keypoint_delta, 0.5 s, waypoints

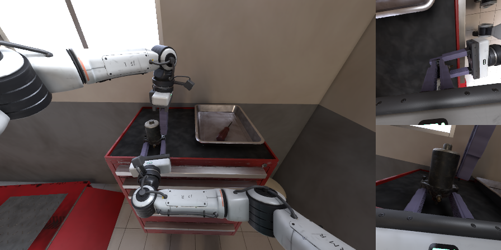R -140 357 421, -11 1 99, 99 -5 11, 55. L -95 297 407, -10 100 0, -2 0 -100, 8. Camera 388, 0 56 83, 100 0 0

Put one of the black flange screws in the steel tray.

R500499499511499502490500500 L572499520566497547544493533
